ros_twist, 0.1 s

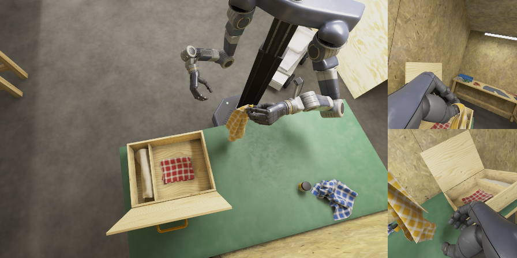R 428 -183 1101, 0 87 -50, 100 0 -1, 36, tips 15 22 124, 21 73 125, 4 72 125, -13 73 122, -28 74 109. L 519 52 1292, 19 -89 -42, -91 0 -42, 0, tips 16 -38 125, 21 -49 125, 5 -49 126, -12 -47 122, -27 -49 109. Base. Camera 987 60 2060, -33 -20 -92, -50 86 0

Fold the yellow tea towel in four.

right_twist: {linear: {x: 0.000, y: 0.000, z: 0.000}, angular: {x: 0.00, y: 0.00, z: 0.00}}
right_gripper: {position: 0.036}
right_thumb: {thumb_x: 0.000, thumb_y: 0.000, thumb_z: 0.000}
right_index: {index_x: 0.000, index_y: 0.000, index_z: 0.000}
right_middle: {middle_x: 0.000, middle_y: 0.000, middle_z: 0.000}
right_ring: {ring_x: 0.000, ring_y: 0.000, ring_z: 0.000}
right_little: {little_x: 0.000, little_y: 0.000, little_z: 0.000}
left_twist: {linear: {x: 0.000, y: 0.000, z: 0.000}, angular: {x: 0.00, y: 0.00, z: 0.00}}
left_gripper: {position: 0.000}
left_thumb: {thumb_x: 0.000, thumb_y: 0.000, thumb_z: 0.000}
left_index: {index_x: 0.000, index_y: 0.000, index_z: 0.000}
left_middle: {middle_x: 0.000, middle_y: 0.000, middle_z: 0.000}
left_ring: {ring_x: 0.000, ring_y: 0.000, ring_z: 0.000}
left_little: {little_x: 0.000, little_y: 0.000, little_z: 0.000}
cmd_vel: {linear: {x: -0.093, y: 0.086}, angular: {z: -0.52}}
